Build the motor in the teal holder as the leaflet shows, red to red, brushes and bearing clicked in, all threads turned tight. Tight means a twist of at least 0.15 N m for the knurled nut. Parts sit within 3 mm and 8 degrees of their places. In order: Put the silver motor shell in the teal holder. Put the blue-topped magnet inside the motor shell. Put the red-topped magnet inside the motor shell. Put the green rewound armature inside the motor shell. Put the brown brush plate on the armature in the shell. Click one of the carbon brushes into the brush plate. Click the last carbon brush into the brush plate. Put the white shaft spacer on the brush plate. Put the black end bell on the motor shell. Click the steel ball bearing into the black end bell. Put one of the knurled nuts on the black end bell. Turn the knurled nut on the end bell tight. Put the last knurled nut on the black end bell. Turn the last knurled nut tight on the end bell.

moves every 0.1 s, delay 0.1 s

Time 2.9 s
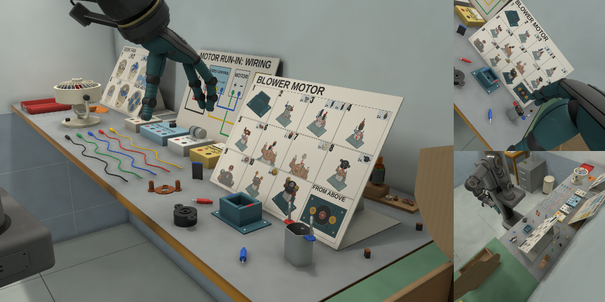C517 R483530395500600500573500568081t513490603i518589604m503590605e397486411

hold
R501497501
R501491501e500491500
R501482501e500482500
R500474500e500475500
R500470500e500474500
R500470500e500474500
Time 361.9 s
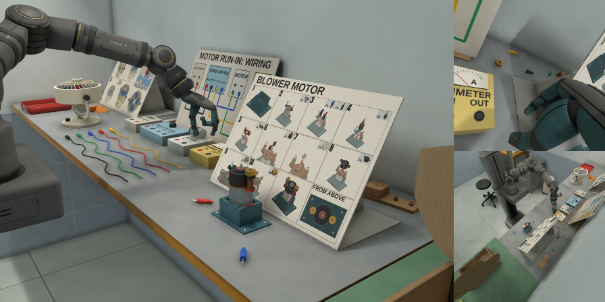C517 R484574527500600499599499489018t513518605i513561605m505536562e390507493

hold
R501499499
hold
hold
R501499499
hold
R502499499
R501499499
R501499499
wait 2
B504500500
B516501500
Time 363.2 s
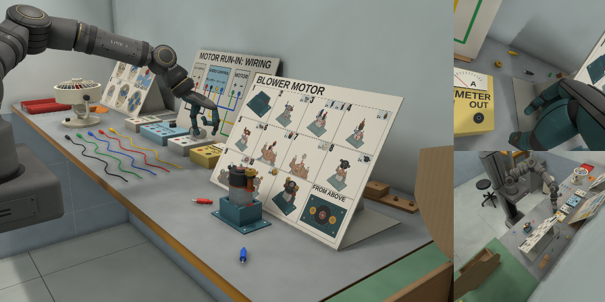C517 R485574527501600500599499489018t513518605i513561605m505536562e391507493

B531502500
B544503500
B552504499
B554504499
B548503500
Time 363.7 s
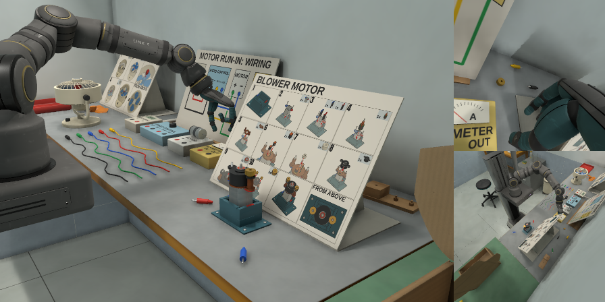C517 R498574538501600500599499489018t513518605i513561605m505536562e404507504

B536502500
B521501500
hold
hold
hold
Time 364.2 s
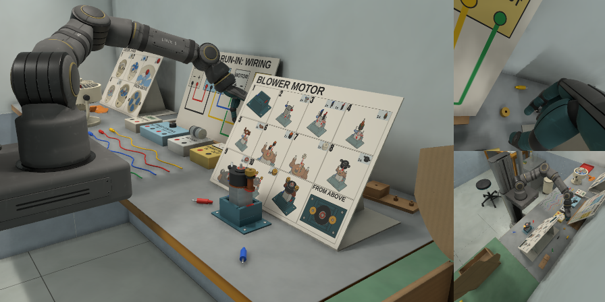C517 R511574549500600500599500489018t513518605i513561605m505536562e417507514

hold
hold
hold
hold
R507507499
R515515499
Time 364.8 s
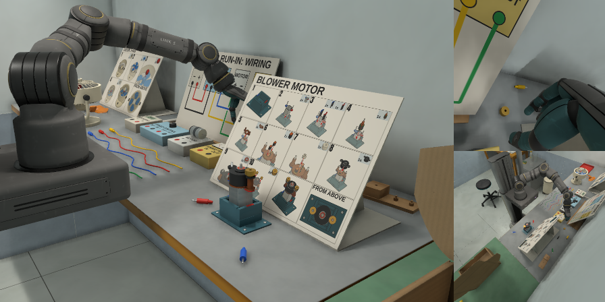C517 R511574548501600500599499489018t513518605i513561605m505536562e417507514

R524525498
R528529498
R528530498
R525527498
R520521498
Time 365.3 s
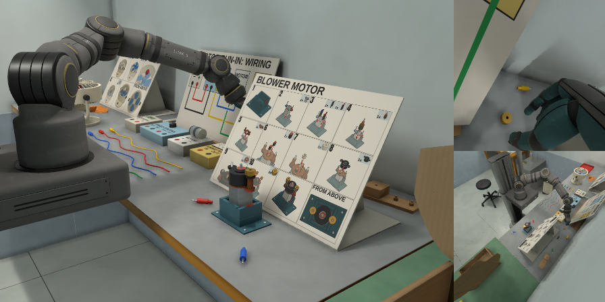C517 R520584548500600499599500489018t513518605i513561605m505536562e426514515

R515516498
R510509499
hold
hold
hold
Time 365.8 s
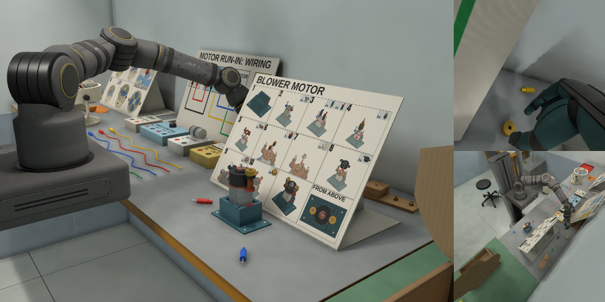C517 R526590548500600500599500489018t513518605i513561605m505536562e433519514

R500506499
R500513499501499501500
R500518499
R501518499
R501514500
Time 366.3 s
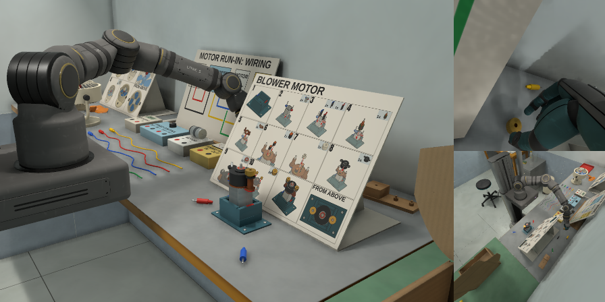C517 R526595548500600500599500489018t513518605i513561605m505536562e433521514

R500511500
R500507499
R500503499
hold
hold
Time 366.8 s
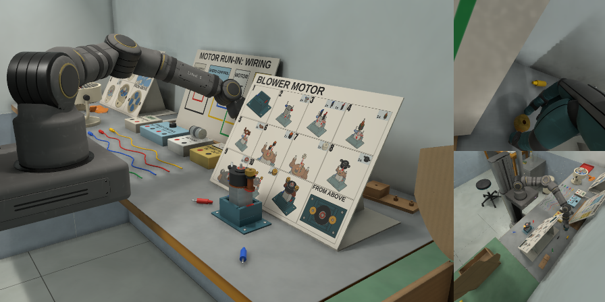C517 R526599548500600500599500490018t513518605i513561605m505536562e434523514

Rt500503500i500497500
Rt500506500i500495500
hold
Rt500505500i500495500
Rt500505500i500495500
Rt500505500i500495500
Rt500502499i500498499
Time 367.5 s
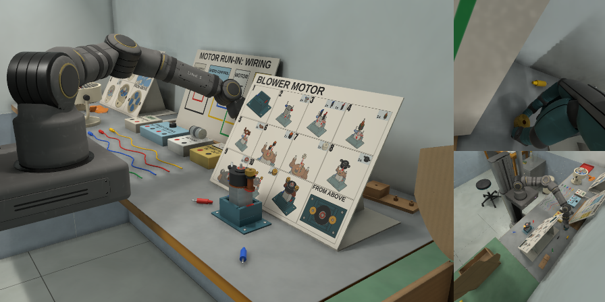C517 R526599548500600500599500490008t513525605i513555606m505536562e434523514

Rt500506498i501494498m500500499
Rt500508497i501492497m500500497
hold
Rt500508498i501492498m500500497
Rt501508498m500500497
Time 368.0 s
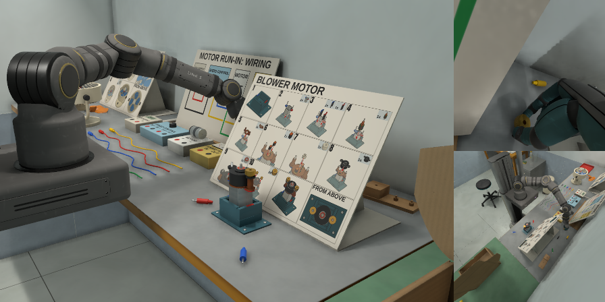C517 R526599548500600500599500490007t513526604i513553605m505537560e434523514

R500498499
R500492499m500500497
R500485499
R501480500
R500479500m500500498
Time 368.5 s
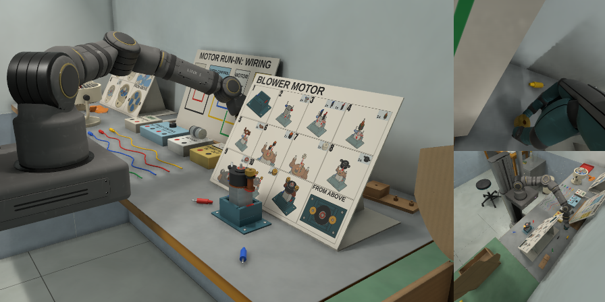C517 R526596548500600501599500490007t513526604i513554605m505537556e434522514

R500485500
hold
Rm500501498
R501499499
hold
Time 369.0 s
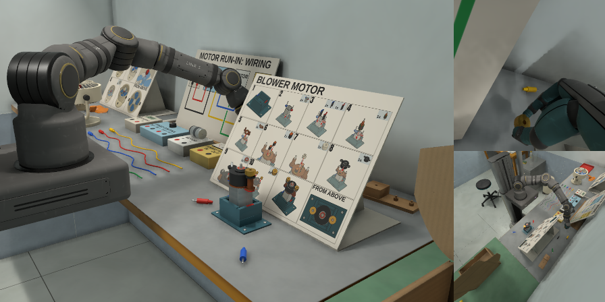C517 R526591548500600500599500490007t513526604i513554605m505537553e433519514

R500497499
R497488499
R492476500
R481466500500498500500e477477501
R471461501499497500500
R466463501499496500500
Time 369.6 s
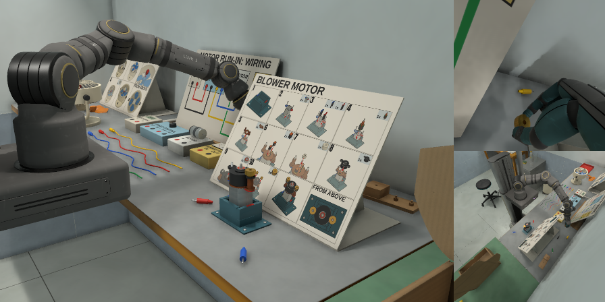C517 R523585548500600501600500490007t513526604i513554605m505538552e430514514

R467467501499496500500
R473474500
R480481500500498500500
R488488500
hold
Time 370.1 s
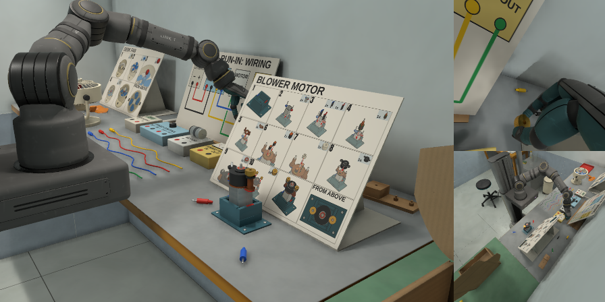C517 R510571548500600500600500495007t513526604i513554605m505538552e416503513

hold
hold
R501500499 B499500500
B491500500
B477500500
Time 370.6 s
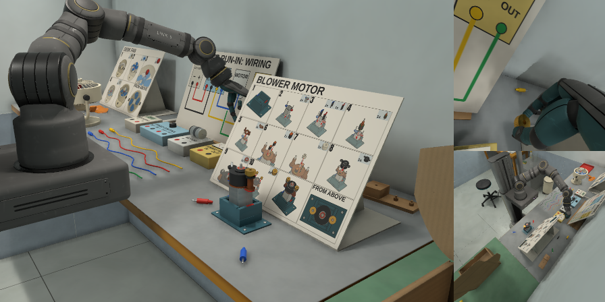C517 R508570548500600500600500495007t513526604i513554605m505538552e415502512

B462500501
B451500501
B445500501
B444500501
B450500501
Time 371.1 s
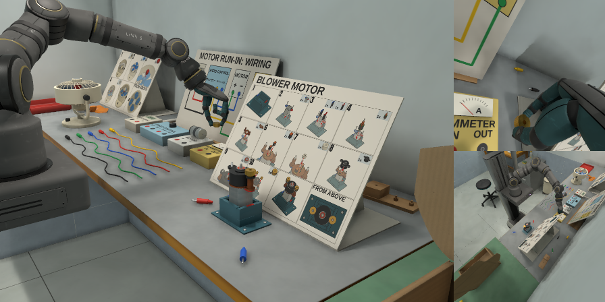C517 R489570535500600500600500496007t513526604i513554605m505538552e398502500

B460500501
B475500500
hold
hold
hold
